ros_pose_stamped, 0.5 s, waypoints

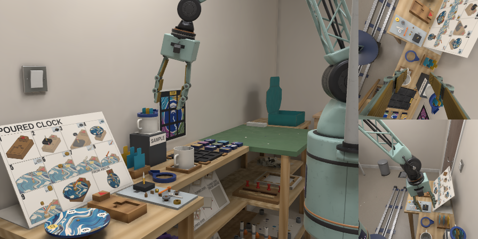R 622 180 1106, 28 -1 -96, 92 28 26, 80. Camera -109 1240 1212, 54 -83 -14, -84 -54 -1
pose: {position: {x: 0.6224, y: 0.1802, z: 1.1059}, orientation: {x: 0.596, y: 0.791, z: 0.082, w: 0.112}}
gripper: {position: 0.0796}

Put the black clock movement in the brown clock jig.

pose: {position: {x: 0.6145, y: 0.2108, z: 1.0909}, orientation: {x: 0.299, y: 0.941, z: -0.021, w: 0.154}}
